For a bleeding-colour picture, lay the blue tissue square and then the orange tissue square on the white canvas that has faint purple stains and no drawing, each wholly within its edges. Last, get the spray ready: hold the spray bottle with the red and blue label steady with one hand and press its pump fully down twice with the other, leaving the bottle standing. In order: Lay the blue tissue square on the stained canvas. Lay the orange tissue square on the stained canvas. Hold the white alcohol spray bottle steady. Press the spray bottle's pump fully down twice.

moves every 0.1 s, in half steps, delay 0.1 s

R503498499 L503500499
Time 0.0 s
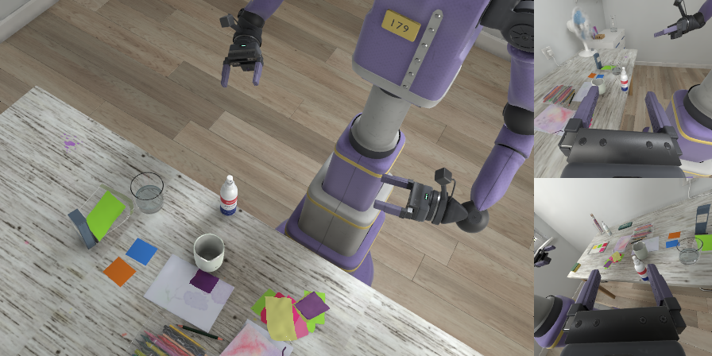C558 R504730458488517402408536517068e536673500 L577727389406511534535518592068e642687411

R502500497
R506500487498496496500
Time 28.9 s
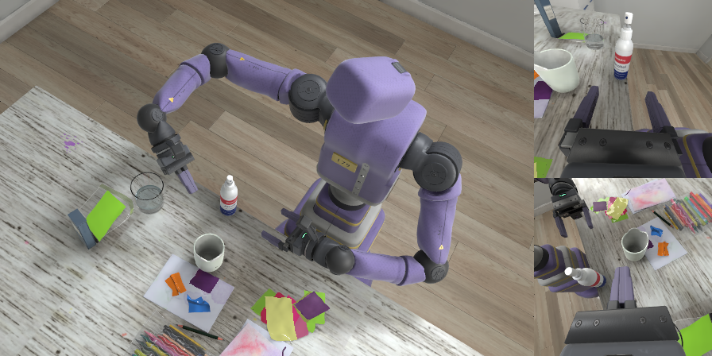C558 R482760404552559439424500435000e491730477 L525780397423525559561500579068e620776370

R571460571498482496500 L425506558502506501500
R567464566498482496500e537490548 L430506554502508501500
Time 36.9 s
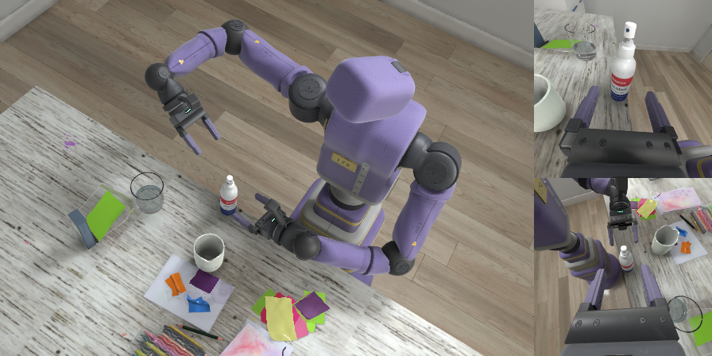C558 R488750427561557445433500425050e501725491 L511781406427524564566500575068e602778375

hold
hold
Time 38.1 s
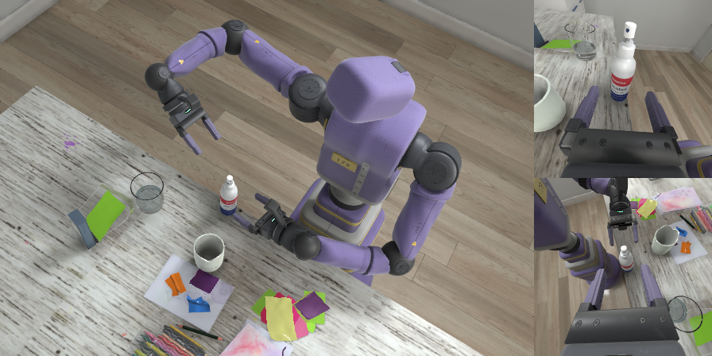C558 R488750427561557445433500425050e501725491 L511781407427524564566500575068e602778375

done
